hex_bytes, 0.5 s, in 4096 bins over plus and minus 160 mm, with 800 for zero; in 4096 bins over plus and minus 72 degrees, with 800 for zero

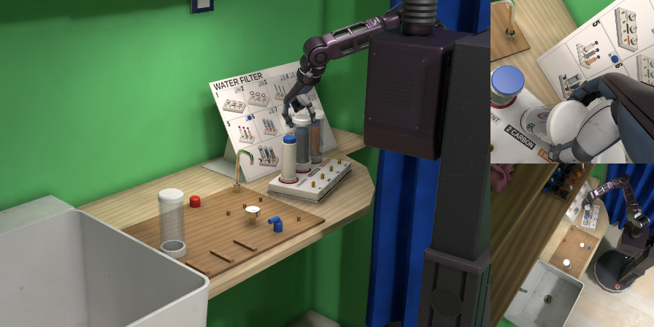R 154 555 1743, 31 95 -7, -83 30 46, 52, tips 12 5 105, 20 70 105, 5 70 105, -8 34 51, -18 33 46. Base. Camera 733, 0 36 93, 100 0 0

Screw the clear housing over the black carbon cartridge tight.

7F080580886C971C8789A8008008008008008008008008008028067DC7FA80E7E7800800800
